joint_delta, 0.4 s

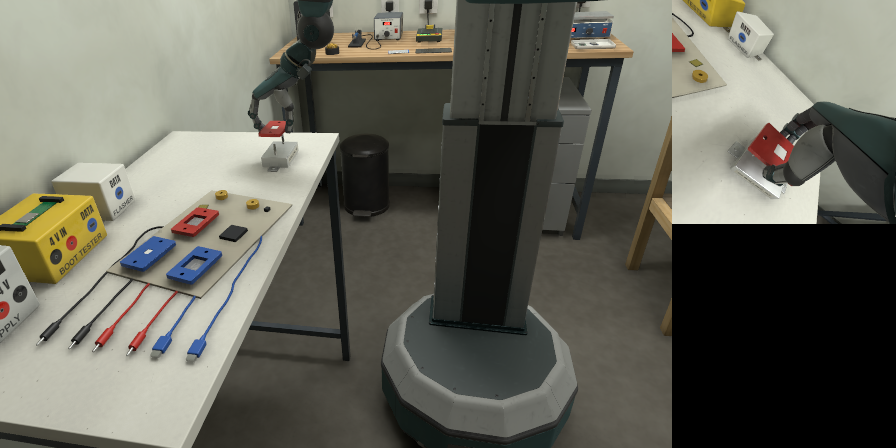R joints 88 64 110 -31 0, 88 -509 936, 0 0 -100, 3 -100 0, 46, tips 15 15 124, 20 77 125, 4 77 125. Torso joints 892. Base. Camera 1086 -108 1334, -82 -22 -53, -22 97 -7

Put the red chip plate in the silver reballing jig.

R499500500500500485t501521496i500487497m500492498 B466500499
